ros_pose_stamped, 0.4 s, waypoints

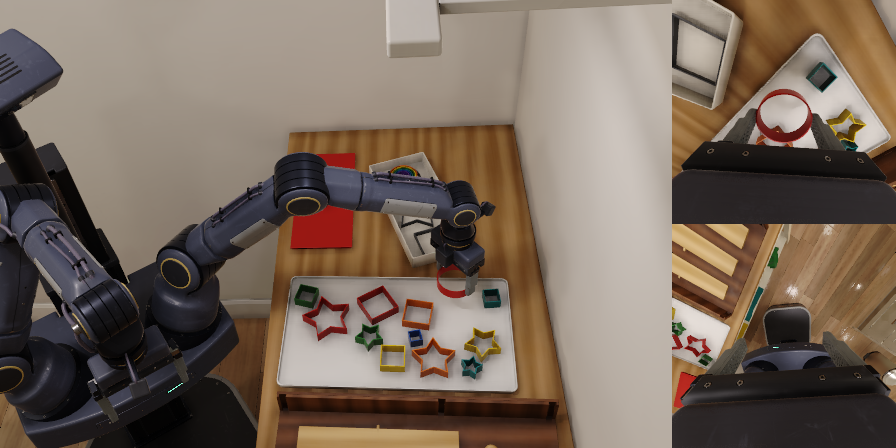R 377 7 311, 0 0 -100, 0 -100 0, 110. L 338 662 78, 0 1 -100, 100 8 0, 77. Base. Camera 1091 2 1358, -60 31 -74, 53 84 -8
right_pose: {position: {x: 0.3769, y: 0.0067, z: 0.3105}, orientation: {x: 1.000, y: 0.000, z: -0.001, w: 0.001}}
right_gripper: {position: 0.1100}
left_pose: {position: {x: 0.3380, y: 0.6619, z: 0.0782}, orientation: {x: -0.678, y: -0.735, z: -0.003, w: 0.000}}
left_gripper: {position: 0.0767}
base: {forward: 0.0000, left: 0.0000, turn_left: 0.000}

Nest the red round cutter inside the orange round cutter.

right_pose: {position: {x: 0.3767, y: 0.0070, z: 0.3106}, orientation: {x: 1.000, y: 0.000, z: 0.000, w: 0.001}}
left_pose: {position: {x: 0.1962, y: 0.7094, z: 0.0807}, orientation: {x: -0.621, y: -0.784, z: 0.002, w: 0.001}}
left_gripper: {position: 0.0711}
base: {forward: 0.0000, left: 0.0001, turn_left: 0.000}
